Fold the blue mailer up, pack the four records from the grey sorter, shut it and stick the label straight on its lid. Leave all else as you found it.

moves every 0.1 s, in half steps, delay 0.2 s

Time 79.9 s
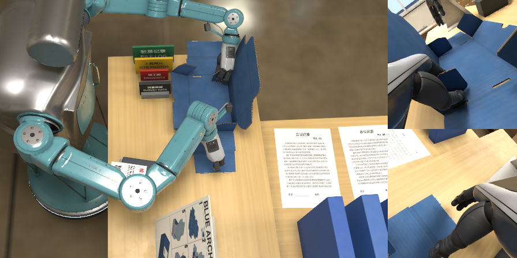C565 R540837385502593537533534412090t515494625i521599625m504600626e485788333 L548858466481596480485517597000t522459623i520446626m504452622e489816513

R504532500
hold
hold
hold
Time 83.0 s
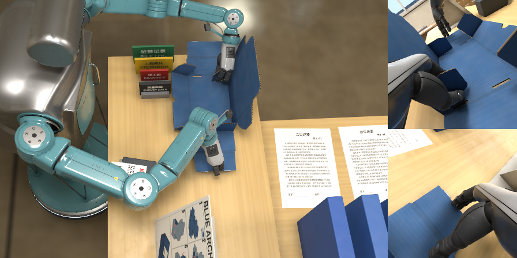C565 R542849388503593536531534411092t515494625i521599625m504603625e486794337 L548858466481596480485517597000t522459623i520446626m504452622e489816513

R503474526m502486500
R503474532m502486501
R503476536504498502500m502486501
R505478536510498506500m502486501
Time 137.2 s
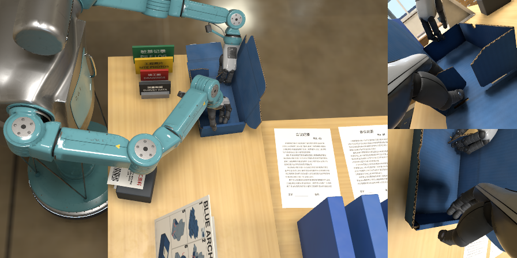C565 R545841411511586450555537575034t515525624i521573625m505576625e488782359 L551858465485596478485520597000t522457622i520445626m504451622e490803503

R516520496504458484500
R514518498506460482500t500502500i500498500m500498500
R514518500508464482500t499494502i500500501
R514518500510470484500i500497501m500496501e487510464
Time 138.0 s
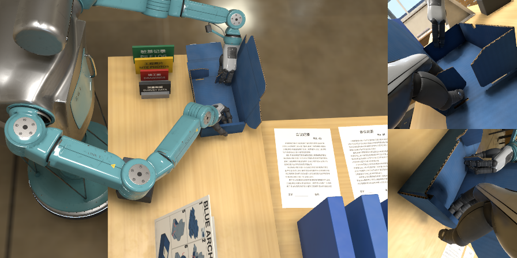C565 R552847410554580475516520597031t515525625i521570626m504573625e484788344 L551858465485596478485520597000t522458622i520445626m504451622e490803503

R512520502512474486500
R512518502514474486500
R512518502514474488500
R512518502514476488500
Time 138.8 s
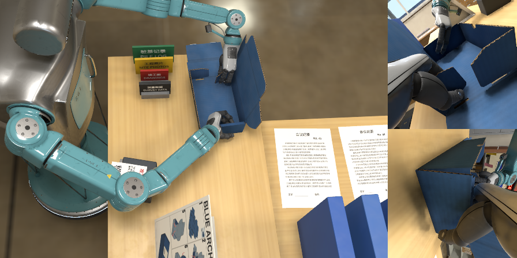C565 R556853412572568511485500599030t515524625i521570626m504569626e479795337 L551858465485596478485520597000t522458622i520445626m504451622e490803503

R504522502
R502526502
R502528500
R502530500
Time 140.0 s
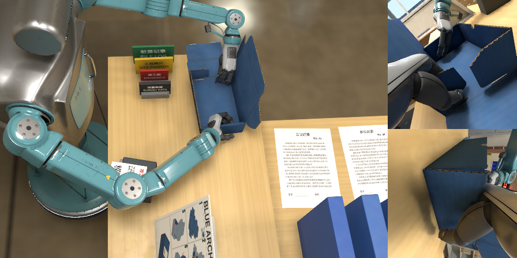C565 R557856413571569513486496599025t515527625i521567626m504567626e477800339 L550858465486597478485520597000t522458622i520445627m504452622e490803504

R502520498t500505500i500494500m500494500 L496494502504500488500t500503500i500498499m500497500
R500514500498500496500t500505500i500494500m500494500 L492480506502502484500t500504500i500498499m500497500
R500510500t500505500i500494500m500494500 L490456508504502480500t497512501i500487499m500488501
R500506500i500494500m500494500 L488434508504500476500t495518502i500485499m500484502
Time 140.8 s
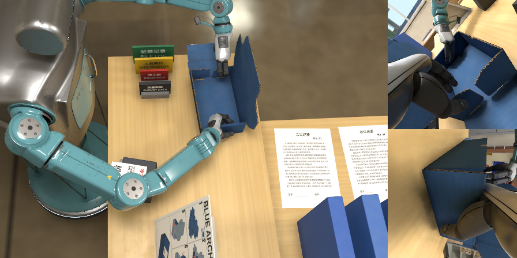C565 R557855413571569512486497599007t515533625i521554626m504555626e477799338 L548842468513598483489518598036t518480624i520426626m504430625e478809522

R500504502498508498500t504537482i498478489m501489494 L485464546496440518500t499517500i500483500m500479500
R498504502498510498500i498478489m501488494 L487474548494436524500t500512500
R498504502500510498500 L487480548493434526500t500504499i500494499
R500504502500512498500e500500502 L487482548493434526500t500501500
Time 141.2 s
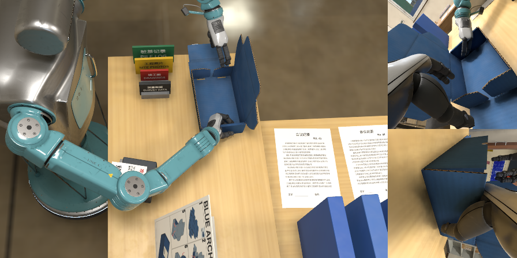C565 R557856413572569509490498599003t515536624i521554625m505555625e479796338 L544831476514598488456517588084t515504625i521404626m504405626e470805535

R500502504500512498500 L485482548493434526500t500499500
R502502502500510498500 L487484550493434526500
R504502498500508498500 L487500552491434526500
R504502498500506498500 L489518556486434524500
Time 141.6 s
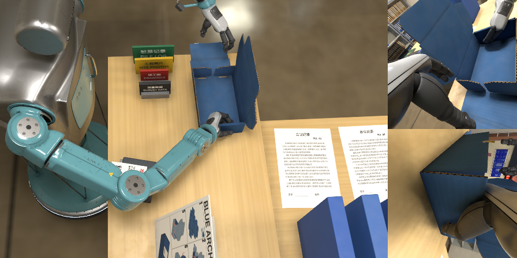C565 R556856413572569504497497600003t514536624i520554625m505555625e479796338 L541827486501599486418509557090t515506624i521401625m504401625e463800542

R502506500 L491542560480434522500
R500512500 L493560562476434520500
R500516500 L491572564476436518500
R500520500 L491574564476438516500
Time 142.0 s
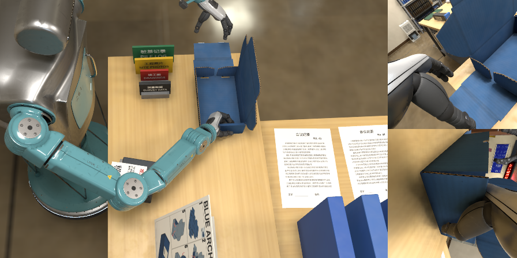C565 R557856413573569502501497600003t514536624i520554625m505555625e477799338 L538832497494596473401497512089t515505625i521401625m504401625e456798548

R500522500 L495568558478444512500
L497556544482454510500
L499532526490474506500
L500512510
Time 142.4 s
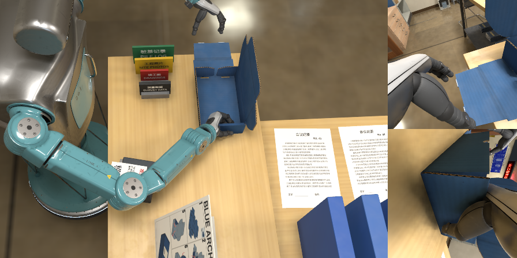C565 R557856413573569502501497600003t514536624i520553625m505555625e477799338 L536846509499590456405485472089t515505625i521401625m504401625e447799551

hold
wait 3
L502500498
L500500498
hold
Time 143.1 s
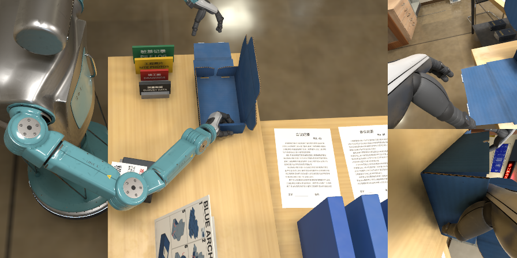C565 R557856413573569502501497600003t513536624i520553625m505555625e477799338 L536848511501588453408483465089t515505625i521401625m504401625e445800551

hold
hold
L488526498496494504500
L474550497490488508500
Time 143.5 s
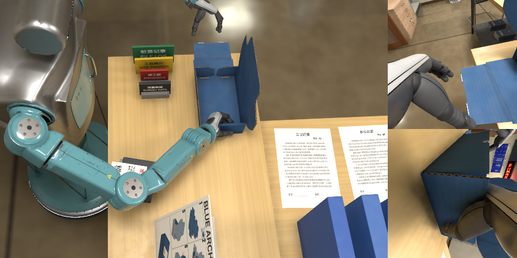C565 R557856413573569502501497600003t513536624i520553625m505555625e477799338 L536848511501588453408483466089t515505625i521401625m504401625e444799552

L472564491486488512500
L482562484486492514500
L493548474488496512500
L501532468
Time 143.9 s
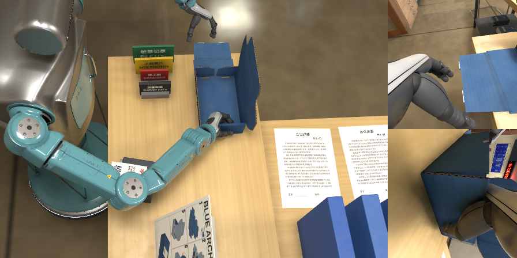C565 R557856413573569502501497600003t513536624i520553625m505555625e477799338 L531858509499585447412474461089t515505625i521401625m504401625e442802551

L503518462
L503506462500498498500
L501480470500490486500
L498458476499484474500
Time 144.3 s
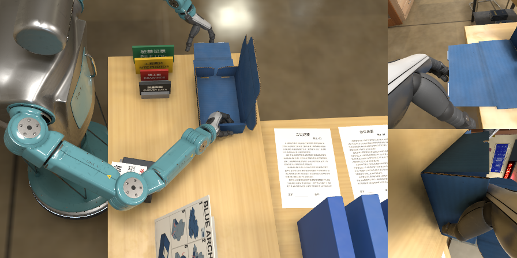C565 R557856413573569502501497600003t513536624i520553625m505555625e477799338 L531863502496583444413470461089t515505625i521401625m504401625e443808548

R500522500 L495448472503484466500i502502501
L497450464507488464500i503503502e468516497
L499454458513496466500
L501456454519500470500i502504501
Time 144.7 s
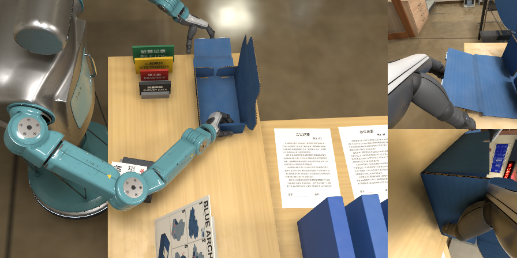C565 R557856413573569502501497600003t513536624i520553625m505555625e477799338 L531855498518582446414487451091t515505625i520398624m504401625e438809548

L501462450523502474500i501504501
L503466446528504477500
L505474440532506483500
L507480438536504489500
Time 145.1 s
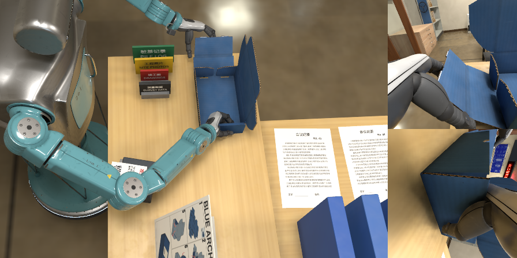C565 R557856413573569502501497600003t513536624i520553625m505555625e477799339 L531846489536584458414512450089t515505625i522401626m504401625e436816543

L507488438538502495500
L505492440538500499500
L505494442536498503500i500500499
L503496448532498505500i499499499e559520433
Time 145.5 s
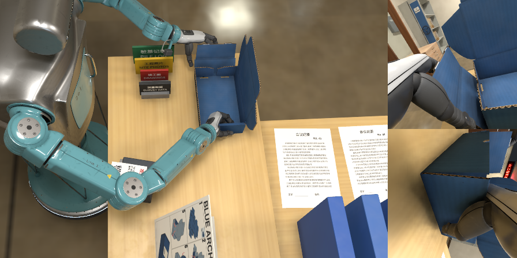C565 R557856413573569502501497600003t513536624i520553625m505555625e477799339 L533842477541589480415530457089t515505625i522402626m504401625e444825532

L503498466522498504500e539508459
hold
hold
L502502500
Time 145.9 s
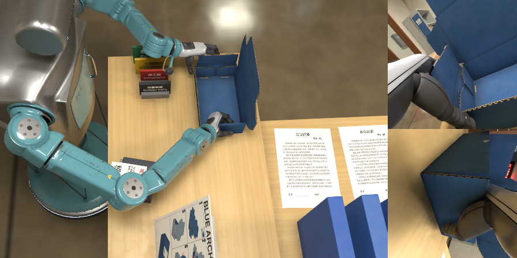C565 R557856413573569502501497600003t513536624i520553625m505555625e477799338 L533841469539592498415536462089t515505625i521401625m504401625e455829520

hold
L504500496506506502500
L506496490518514504500i501500500
L508498484526520507500
L508502484524524512500
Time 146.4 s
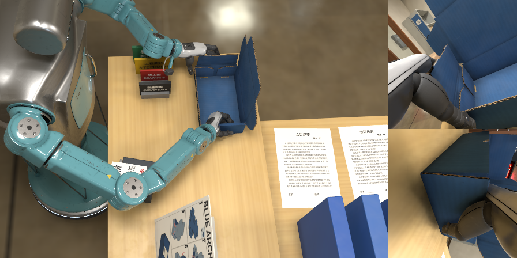C565 R557856413573569502501497600003t513536624i520553625m505555625e477799338 L533841469539592499414536464089t515505625i521401625m504401625e456829519

L508506484518524518500
L510508484514522520500i503499501
L510510484510518522500
L510512488504512522500
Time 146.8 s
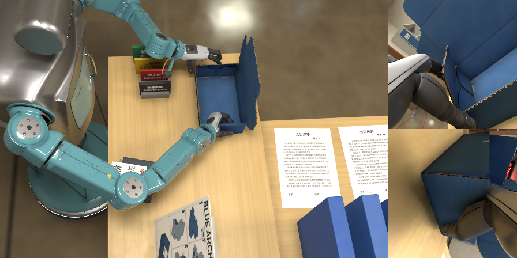C565 R557856413573569502501497600003t513536624i520553625m505555625e477799338 L534841467532594510407533483089t515505625i519401625m504401625e461826519

L508514494502506520500i504500500
L508516496502502518500i505500500
L506520498504500516500
L504522498504498512500
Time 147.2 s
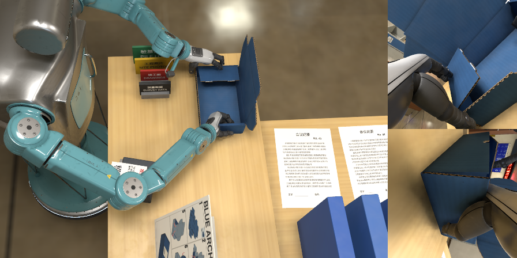C565 R557856413573569501501497600003t513536624i520553625m505555625e477799339 L535842465520597512403522492089t515505625i520401626m504401625e465824517

L502524500
L502524502502500508500m501499501
L500524506500506508500m501499502
L496524510496514506500i499501499
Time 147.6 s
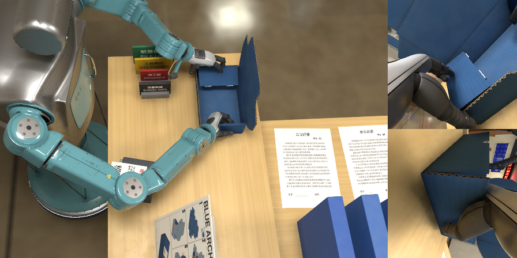C565 R557856413573569501501497600003t513536624i520553625m505555625e477799339 L535843464516598515402517491090t515505625i524400626m503401624e467824514

L496524516494522504500m502501502
L502524518494528506500i498501499m502503502
L508522518494528508500
L512522516494524508500m502504503e489478542
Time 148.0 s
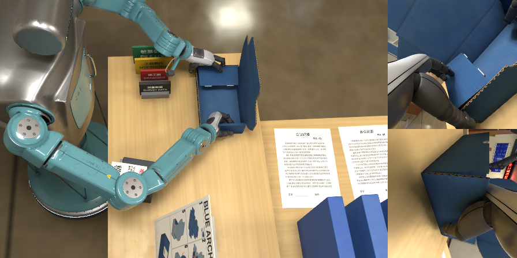C565 R557856413573569501501497600003t513536624i520553625m505555625e477800339 L535843466519597513402519500091t515505625i523401625m503397624e465823519

L518522514494518508500i499499501
L524522510494510508500
L522518508492508506500
L512514506490510502500
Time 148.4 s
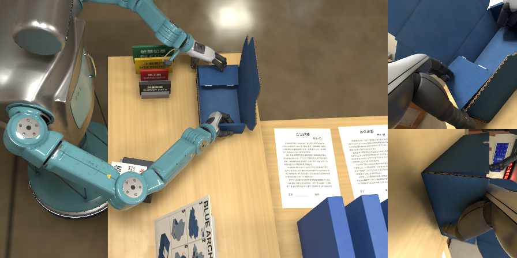C565 R557856413573569501501497600003t513536624i520553625m505555625e477800339 L537843468522597506404521517089t515505625i522401625m505401625e462819528

L506512500488520502500
L500510492488534502500m499499501
L498510486492546506500t500498501m499498500
L496508482498550508500t500494501i500503501m500501499
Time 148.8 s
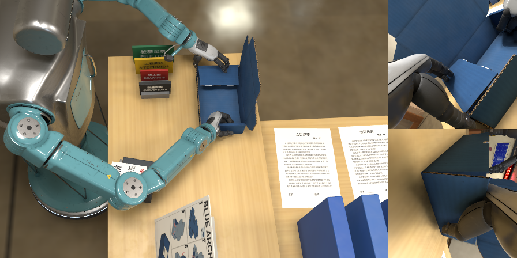C565 R557856413573569501501497600003t513536624i520553625m505555625e477800339 L539843468525597498406524525091t515507624i521400626m505401627e460818531

L500510484502544512500t500487502i500507502m500504499
L502514488508528518500t501480502i500512502m500507500
L504518492512514522500t501479501i500512501m500507500
L506522494512502522500t502486501i500506500m500505500
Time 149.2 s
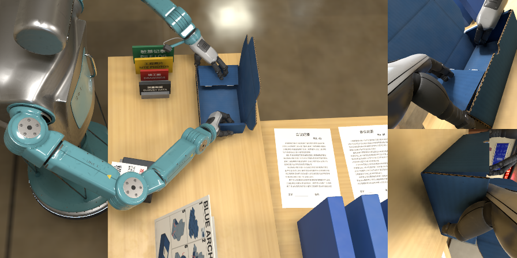C565 R557856413573569501501497600003t513536624i520553625m505555625e477800339 L538844464519598489418521553085t514502625i521403627m504400626e461811536

L508526496510492520500t502493500i500499499m500503500
L510530498510484518500t503499500i500494499m500501500
L510530502508478514500t503502500i500493499m500499500
L510530506506474510500t504503500i500494499m500498500
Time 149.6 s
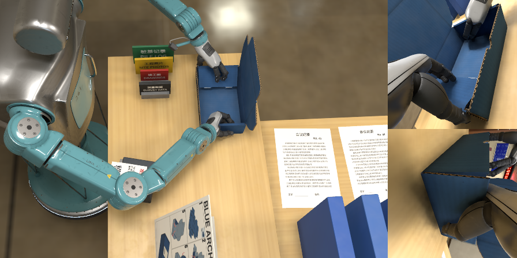C565 R557856413573569501501497600003t513536624i520553625m505555625e477800339 L538847464505600497419505558070t512494626i521413627m504404625e468809532

L506526506504478506500t504503500i500495499
L504518502t504502500m499498500
Lt504501500i500497500
L502510500500496500500t504501500
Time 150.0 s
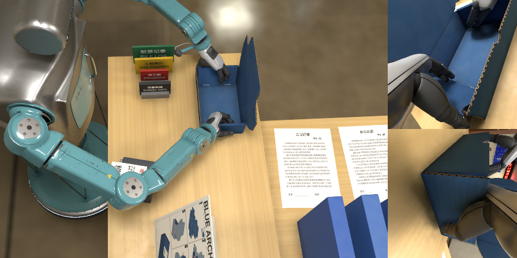C565 R557856413573569501501497600003t513536624i520553625m505555625e477800339 L539851465497600501411497546081t511500625i521405626m505402625e470811529

hold
L500508500
L502508500502498500500t503497501i500501500m499501500
L512510498500506496500t504485502i500509501m499505501
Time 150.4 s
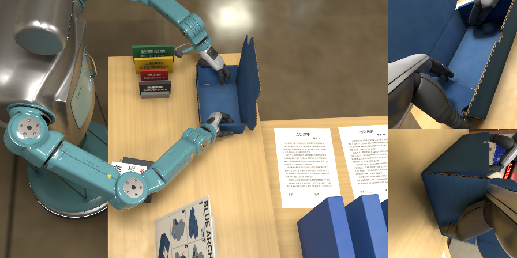C565 R557856413573569501501497600003t513536624i520553625m505555625e477800339 L540852466497600501411497545087t512503624i521402626m505401625e470811529

L520510498498514494500t504471501i499518501m499510500
L522510498498516496500t504461498i499523500m499512500
L518510496500516498500
L516508494500516500500t505472493i500516496m500516498
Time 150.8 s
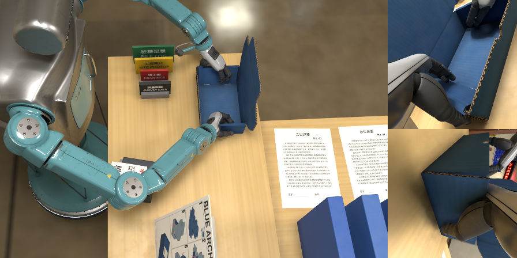C565 R557856413573569501501497600003t513536624i520553625m505555625e477799339 L542853466500600500414500552065t512491625i521415627m505406625e470811529

L516506492500518500500t508466489i500521493m500526496
L516504492500518500500t508466488i500518493m500524496
L516504494500518500500t509466488i500511496
L518506496500520500500t510464488i500507498m499516497
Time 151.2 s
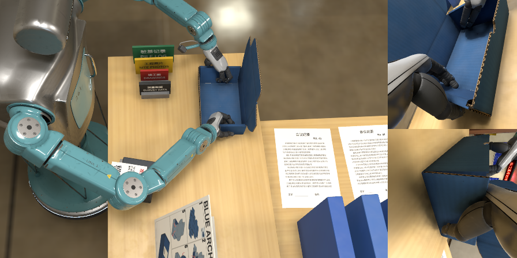C565 R557856412572569500502497600003t513535625i520552625m505554625e477800339 L544854466500600500422500563037t510480624i520437623m505419625e472810528

L518506496498522500500i500506499
L518506496498524500500
L518506496500524500500m500513497
L518506496500526500500
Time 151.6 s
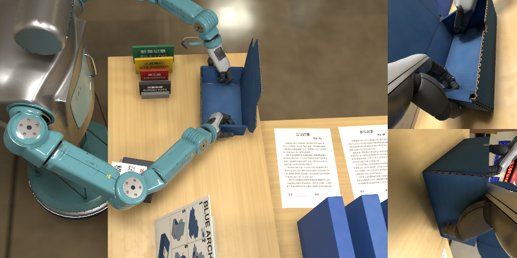C565 R557856412572569499503498600003t513534625i520552625m505553625e477800339 L546854466500600500434500575033t513479624i521439623m504423625e474808527

L518506496500528502500
L518506498502530502500t504461486i499512496m500514497
L518506498502532500500
L518506500500536500500t501463486i499513495
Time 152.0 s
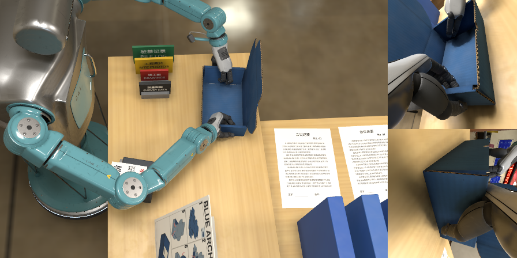C565 R558856412572569498504499600003t513533625i520551624m505552624e477800339 L548854466500600500451500587029t517477624i521439623m505427624e477807524

L518508500500536500500i500514495
L516506500502536500500t499465486
L514506502500536498500t498466486
L510506506488524492500
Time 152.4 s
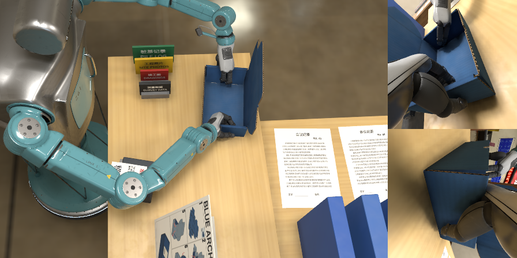C565 R558856412572569497505499600003t513533625i520551624m505551624e477801339 L550854466500600499475501597022t519473624i520439623m504432624e482805518

L506506508478510486500t496469487i500516494m500506498
L502504512472502483500
L502504512472500483500t494471488i499518493
L502504510480500482500
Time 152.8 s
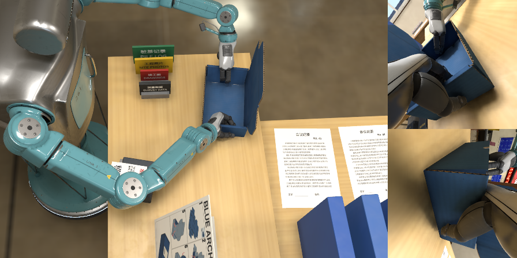C565 R558856412572569497505499600003t513533625i520550624m505551624e477801339 L551854467506599489490512599019t520469623i521437624m504433624e483805516

L502504510488500484500t493475489i499520492m500508497
L504502508496500484500t495473489i500524490m501512496e482506520
L502504506500500484500
L502504504502500484500t495476490i499524490
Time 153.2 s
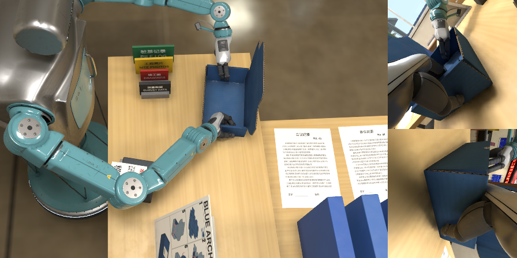C565 R558856412572569497505499600003t513533625i520551624m505551624e477801339 L551853469517595476493526596015t517464622i520436624m504433625e477810521

L502504504500500484500
L504504502500500488500t495476489i498521491m500509497
L504504500t498477490i499517493m499508497
hold
